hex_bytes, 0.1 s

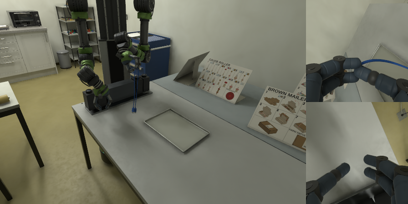R -297 615 950, -1 100 -4, -97 -1 -26, 22, tips 0 -20 145, 12 19 147, -12 18 147. L -81 376 1007, 64 35 -69, -48 88 0, 0, tips 0 4 130, 12 -3 132, -12 -3 131. Base. Camera 1479, 1 51 86, 100 -3 0

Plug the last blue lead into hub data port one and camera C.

7F37FB8157FF7EE807D368008008008008008008008008007E38277608288828A8FFF800800800800800800800800800800800800
